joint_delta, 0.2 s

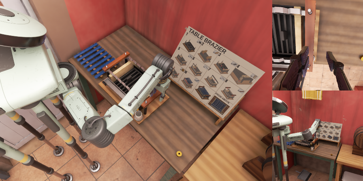R joints 88 107 -72 107 112 -101 5, 607 -227 190, 0 0 -100, 33 -94 0, 42. Torso joints 618. Base. Camera 281 -621 1022, 25 48 -84, 89 -46 0

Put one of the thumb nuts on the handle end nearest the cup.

R524475483461464494354500 B500500500
